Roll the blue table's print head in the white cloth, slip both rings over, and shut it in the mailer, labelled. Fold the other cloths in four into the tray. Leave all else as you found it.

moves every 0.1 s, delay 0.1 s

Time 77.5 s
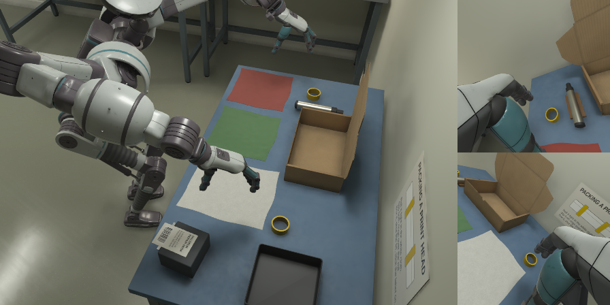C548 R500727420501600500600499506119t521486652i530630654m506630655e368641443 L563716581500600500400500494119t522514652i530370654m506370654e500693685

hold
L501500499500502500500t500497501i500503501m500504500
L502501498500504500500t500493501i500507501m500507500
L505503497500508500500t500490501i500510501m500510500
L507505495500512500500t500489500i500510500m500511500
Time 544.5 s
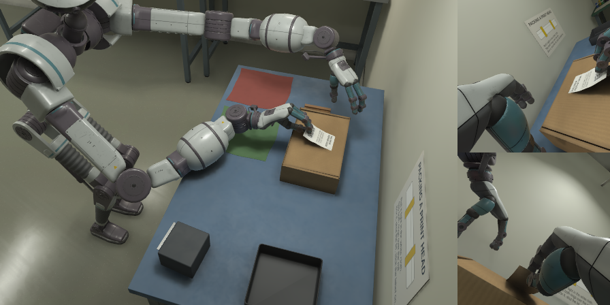C548 R570746496584545471543411486000t522551652i530567654m506566654e419765450 L609740528520595476457530585105t521505654i529380655m506379654e490708612

R500498500i500501500
R500497500500500502500t500499500i500501500m500501500
R499498500500500502500t500499500i500501500m500501500
R499498500501500502500t500497500i500503500m500503500
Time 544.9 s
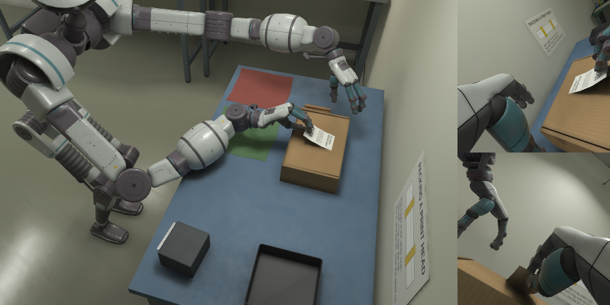C548 R570745496583547472545412485000t522549653i530569654m506568654e419764450 L609740528520595476457530585105t521505654i529380655m506379654e490708612

R498499500501500502500t500491500i500507500m500508500
R496497501501500503500t500488500i500508500m500508500
R493497502501500504500t499489500
R491496503501500504500t499492500i500502501e500496494
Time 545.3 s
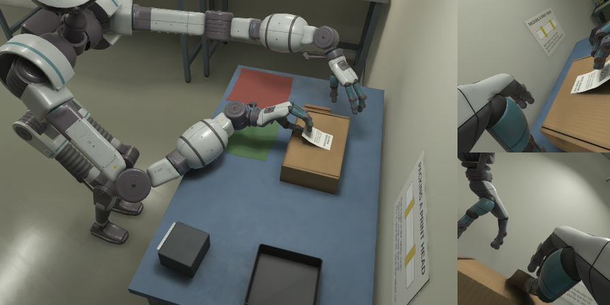C548 R568745497581551472548414484018t522538653i530576654m506576654e419764449 L609740528520595476457530585105t521505654i529380655m506379654e490708612

R491497502502500505500
R490497503502500505500
R490498503502500505500t500500501
R490498503501500505500t500501501
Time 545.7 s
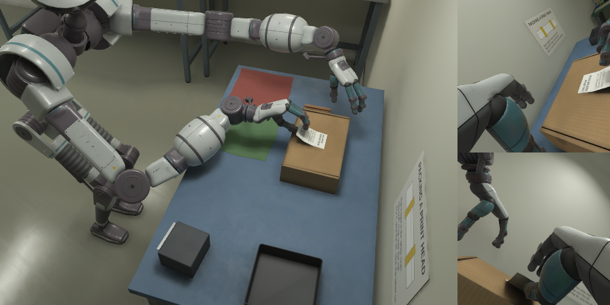C548 R564744498578557474554418482022t521534653i530577655m506577654e419763447 L609740528520595476457530585105t521505654i529380655m506379654e490708612

R491498502501500505500t500502501
R493498502501500504500t500503500
R496499501t500503500
R498499500501500501500t500503500
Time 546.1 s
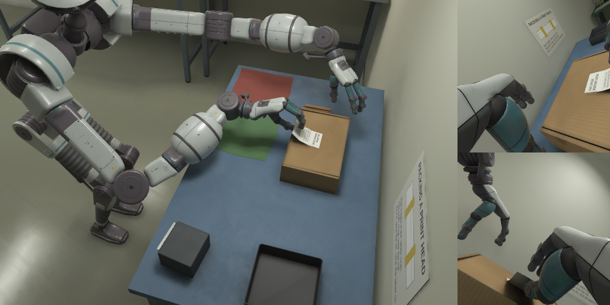C548 R561743499575561475558421481019t521537654i530577655m506577654e418762446 L609740528520595476457530585105t521505654i529380655m506379654e490708612

Rt500503500
hold
hold
hold
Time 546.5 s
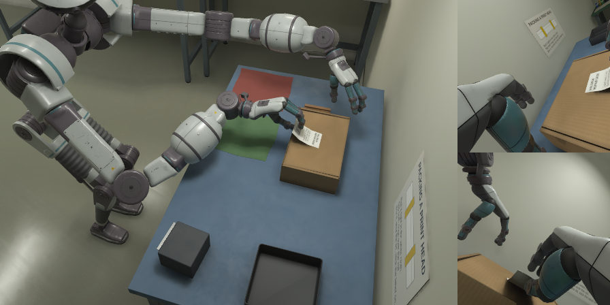C548 R561743499575561475558421480016t521540654i530577655m506577654e418763446 L609740528520595476457530585105t521505654i529380655m506379654e490708612

Rt500501499i500498500m500499500 L499500499i500502500m500502500
Rt500501500i500495500m500496500 L499499498t500497500i500505500m500505500
R501500500499500499500i500495500 L498499496501500501500m500505500
R501500500499500498500i500494500m500495500 L498498494t500497500i500504500m500505500
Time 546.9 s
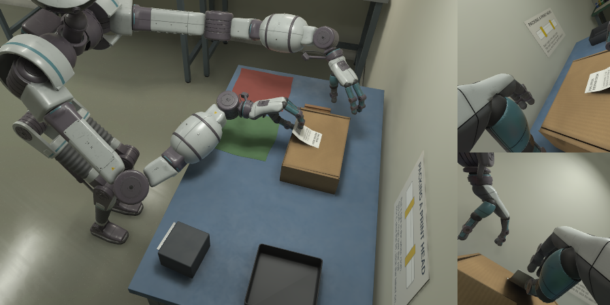C548 R561743499575561475558421481012t522540653i530573655m506574654e418763446 L609740527520595477457530585098t522502654i529384655m506383654e490708611

Rt500499500i500494500m500495500 L497498492501500501500t500497500i500505500m500505500
R500501500500500498500i500494500m500495500 L496498492501500501500t500497500m500505500
R500500500499500498500i500495500m500495500 L496498492501499501500t500497500i500505500m500505500
R500501500499500498500m500495500 L497498493501499502500t500497499i500505500m500505500
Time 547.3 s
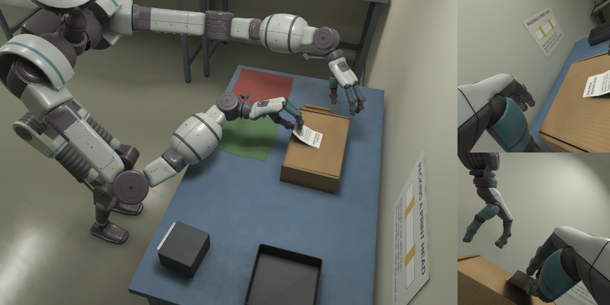C548 R561744499577559474556419481007t522540653i530566655m506568654e418763446 L608739524518596478456528585089t522499654i529389655m506389654e490707610

R502499499499500498500t500506499i499497499m500500499 L497498492501500502500i500505500m500505500
R503499499499500497500t501511497i499495497m500500498 L496497491502500502500t500497500i501505500m500505500
R504498499499500497500t501516495i499492496m500499498e501498500 L495497490502500502500t500494500i501505500m500505500
R504498499499500497500t501513496i500493497e501498500 L495496490502499502500i500505500m500505500
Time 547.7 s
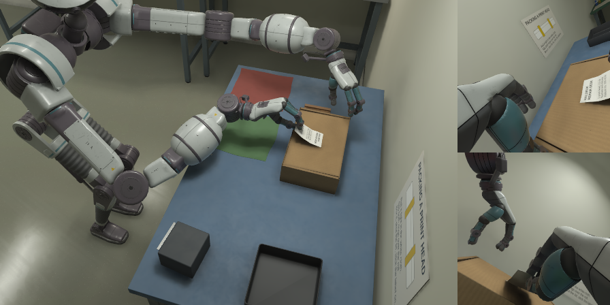C548 R562743499579556473553417483000t522546652i529562653m506567653e418764447 L606738521516597480455525586079t522495653i530396655m506396654e490705607

R505496498499500496500i500492497m500496499e502498500 L495497489502500502500t500495500i500505500m500505500
R505497498499500496500 L495497489502500502500t500495500i500505500m500505500
R505497499499500496500t501511497i499491497 L495497489502500503500t500495500i500505500m500505500
R505497499499500496500t501512496 L496496490502499503500t500495500i500505500m500505500
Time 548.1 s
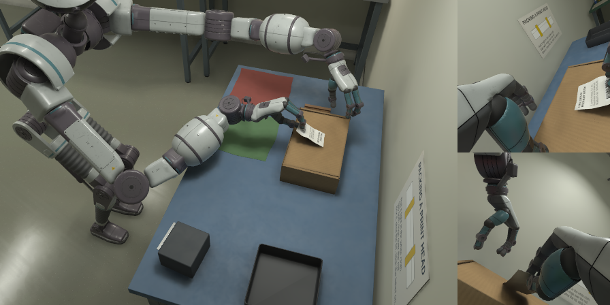C548 R564741498581551473549414484000t522547652i530562654m506566653e418763447 L604737517513598483454521586066t522488653i530402655m506402654e491703604

R505497499499500496500m501496498 L495496489502499503500t500495500i500505500m500505500
R505496498499500496500t501513496i500491496 L495496489502500502500t500495500i500505500m500505500
R505496498499500497500 L495497490502500502500t500495500i500505500m500505500
R505497499499500497500 L495497490502499502500t500495500i500505500m500505500
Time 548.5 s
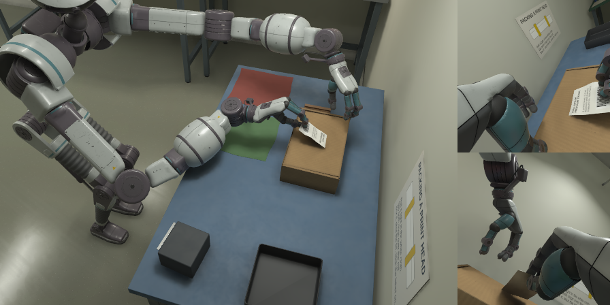C548 R566740497584547472544412485000t522547652i530561654m506565653e419764448 L602736513509599486453517586054t522482653i530408655m506408654e491701599

R506498499499500497500 L495498489502499502500t500495500i500505500m500505500
R505499499499500497500 L495498489502500502500t500495500i500505500m500505500e499491491
R505499498 L495500489t500495500i500505500m500505500
R505500498 L495501489501500501500t500495500i500505500m500505500
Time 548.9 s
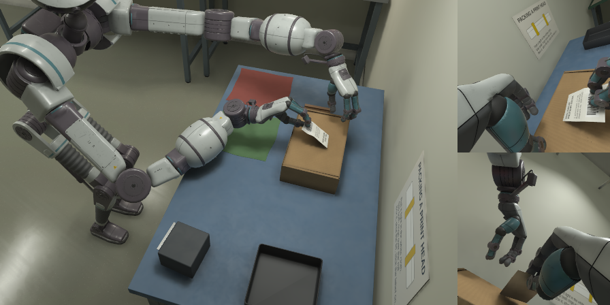C548 R568739497585543471541410486000t522547652i530561654m506565653e419763449 L600735509507599488452514587041t522476653i530415655m506414654e491698596

R506501499 L495503489501499501500t500495500i500505500m500505500
R506501499 L496502489t500495500i500505500m500505500
R505501498500500499500 L496502489t499495500i500505500m500505500
R505501497 L495502489501500500500t499495500i500505500m500505500
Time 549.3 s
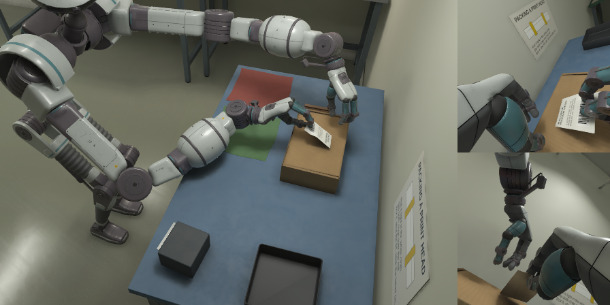C548 R571739496586543471541410486000t522547652i530561654m506565653e420763450 L598736504506599489451513586029t522471653i530421655m506421654e490698593

R505502498 L495503489t500495500i500506500m500505500
R505501499 L495502489501499500500t500495500i500506500m500505500
R504502499 L495503489501499501500t500495500i500506500m500505500
R503503499e502497498 L495503489t500495500i500506500m500505500
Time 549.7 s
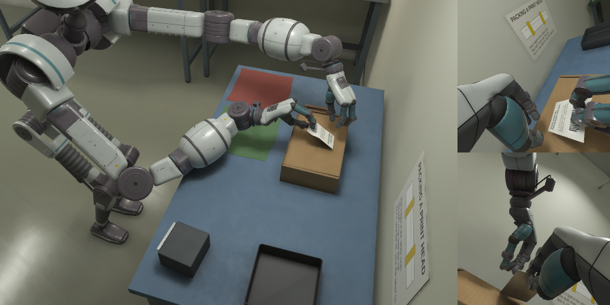C548 R573740495586543471540410486000t522547652i530561654m506565653e421763451 L596737500506599491450511586017t521465653i530428655m506427655e490699591

R501504499e500498498 L496504489t500495500i500506500m500505500
R499505500500500501500 L496505490501500500500t500495500i500506500m500505500
R497506501500500502500 L496506491t500495500m500505500
R496506502 L495507491501499501500t500495500m500504500
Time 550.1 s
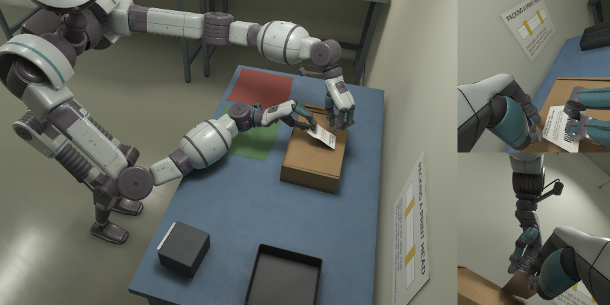C548 R572742495585544471541410486000t522547652i530561654m506565653e421763450 L594739496505600492450510586004t522459653i530435655m506433655e490699588

R496507501500500502500 L496506491501499501500t500494500
R497507501501500502500 L496506490t500494500
R497506500 L496506490501500500500t500494500
R497505501501500501500 L496506491501499500500
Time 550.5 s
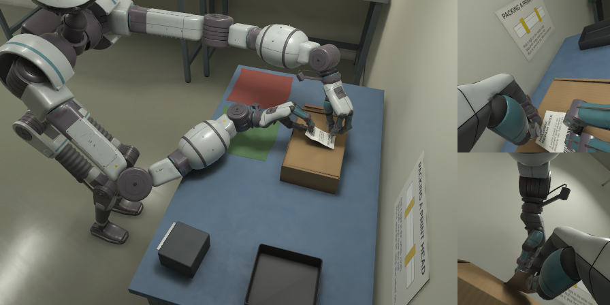C548 R571745496584546472543411485000t522547652i530561654m506565653e420764450 L592742492504600493449508586000t522452654i530435655m506435655e489700586

R497504501500500501500 L497504494t500496498i500503498m500502499
Rt502513496m500495498 L498503496t500494498i500505498
R499501500 L499501498500500501500t500496498i500504498
R500501500 Lt500497499i500503499
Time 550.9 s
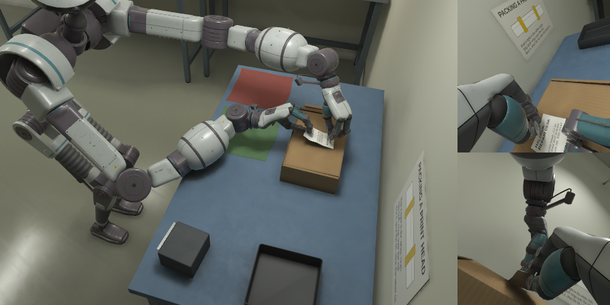C548 R570746496584546471544411485000t522547652i530562654m506565653e419765450 L592743490504600494448508585000t521450653i530436655m506437654e489700584

hold
hold
hold
L500502500
L500503500
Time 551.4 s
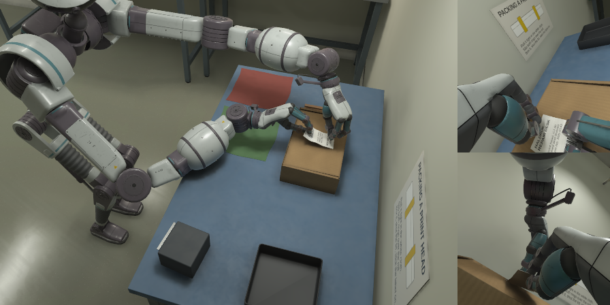C548 R570746496584547472544411485000t522547652i530562654m506565653e419765450 L592743490504600494448507585000t521450653i530436655m506437654e489700584

L499506501
L499507501
L499509502
L499508501
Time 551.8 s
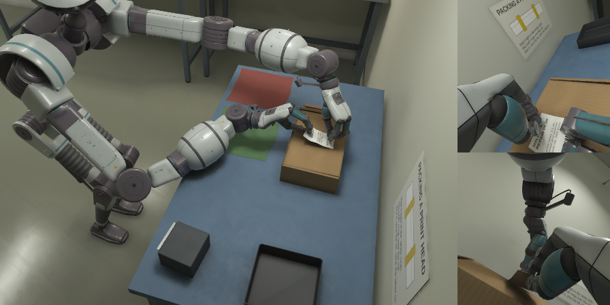C548 R570746496584547472544411485000t522547652i530562654m506565653e419765450 L591745490503600494448507585000t521450653i530436655m506437654e489702585

L499508501
L499508501
L500506501
L500505501t500496499
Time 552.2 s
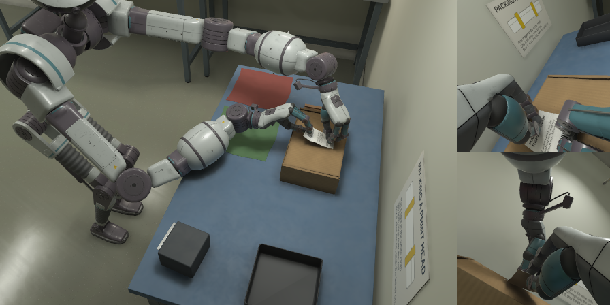C548 R570746496584547472544411485000t522547652i530562654m506565653e419765450 L591748491504600494448507585000t521450653i530436655m506437654e489704586

Lt501494498i499505498
hold
hold
Rt502510497i499493497m500497499
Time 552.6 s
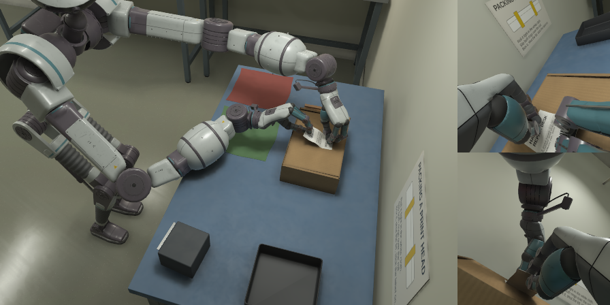C548 R570746496584547472544411485000t522547652i530562654m506564653e419765450 L591749491504600494448507585000t521450653i530436654m506437654e489704586

R500499500500500501500t501503499i500498499m500499499
Rt500499500i500501500m500501500
R499498500501500502500
R499499501501500502500t500499500i500501500m500501500
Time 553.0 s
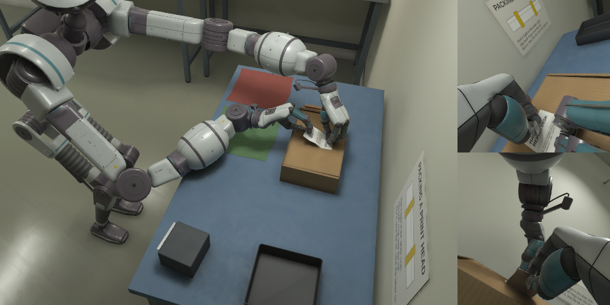C548 R570746496583547472545412485000t522546653i530563654m506565653e419764450 L591749491503600494448507585000t521450652i530436654m506437654e489704586

R499497501501500502500t500499500i500501500m500502500
R497497501501500502500t500498500i500503500m500504500
R495497501501500503500t500493499i500509500m500509500
R492497502501500504500t500492500i500512501m500509501
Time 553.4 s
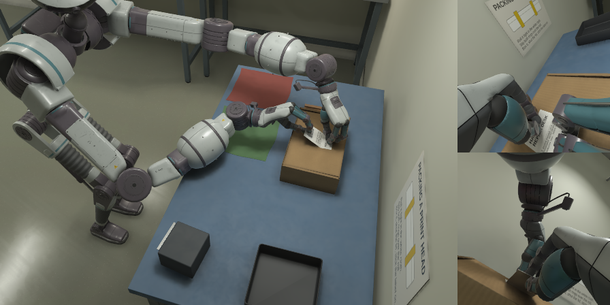C548 R569745496582550472548414483005t522542653i530565654m506568653e419764449 L591749491503600494448507585000t521450652i530436654m506437654e489704586

R491497503501500505500t499493500e500495494
R490497503502500505500m500503501 Lt500497499i500503499
R491497503502500505500 Lt500498500
R490498503502500505500i500501500 Li500502500
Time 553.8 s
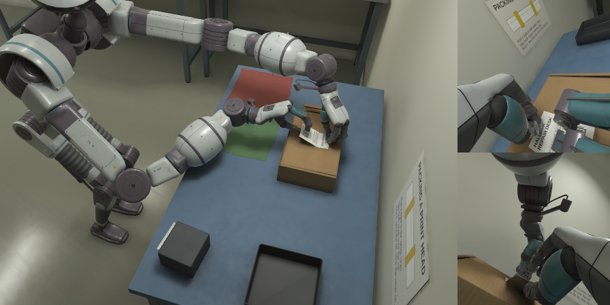C548 R566745497579556473553417482022t521533653i530576655m506576654e419763448 L591749491503600494448507585000t521450653i530436654m506437654e489704586

R490498503501500505500m500501500 Lt501495499i500504499
R490498503501500505500t500502499 Lt501494498
R492499502502500505500 Lt500498499i500503499
R495499502502500504500t500502500 Lt500499499i500502499
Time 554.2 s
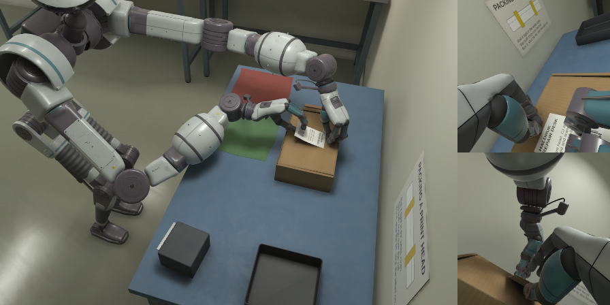C548 R562744499575561475558421481022t521534653i530577655m506577654e419762447 L591749491503600494448507585000t521450653i530436655m506437654e489704586

R497500501501500503500
Rt500502500
Lt501497499
Rt500501500
